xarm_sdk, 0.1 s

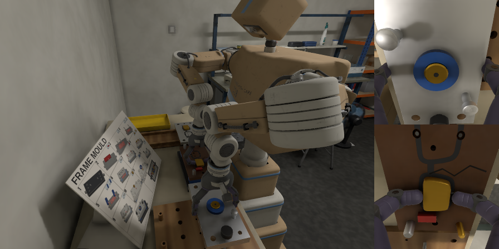R 275 29 58, 0 8 -100, -100 1 0, 34, tips 0 -25 130, 0 26 131. L 297 282 93, 0 0 -100, 100 0 0, 113, tips 0 65 147, 0 -65 147. Base. Camera 469 675 605, -19 -86 -47, -98 21 0
right.set_servo_cartesian([275.0, 29.2, 58.3, 179.8, 4.8, -90.5])
right.set_gripper_position(231)
right.move_thumb(0.0, -24.6, 130.2)
right.move_index(0.0, 26.2, 130.6)
left.set_servo_cartesian([296.7, 282.1, 93.3, -179.9, 0.0, 89.8])
left.set_gripper_position(759)
left.move_thumb(0.0, 64.5, 146.8)
left.move_index(0.0, -64.6, 147.0)
base.move(0.0, 0.0, 0.0)

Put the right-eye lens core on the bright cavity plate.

right.set_servo_cartesian([275.3, 29.6, 57.1, 179.9, 4.9, -90.6])
right.set_gripper_position(190)
right.move_thumb(0.0, -22.6, 130.2)
right.move_index(0.0, 21.2, 130.6)
left.set_servo_cartesian([296.6, 282.1, 96.9, -179.8, 0.0, 89.8])
left.set_gripper_position(658)
left.move_thumb(0.0, 14.3, 144.0)
left.move_index(0.0, 10.2, 130.9)
base.move(0.2, 0.1, 0.0)
